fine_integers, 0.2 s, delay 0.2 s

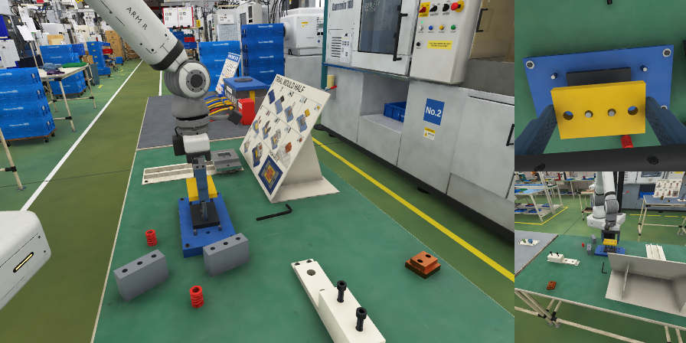R 447 309 103, 0 0 -100, 29 -96 0, 94. Base. Camera 598 -315 405, -4 91 -40, 100 2 -4
44716,30856,10286,-31054,-4554,-71,9369,0,0,0

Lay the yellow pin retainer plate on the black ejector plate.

44688,30863,9277,-31047,-4551,-87,8372,0,1,0
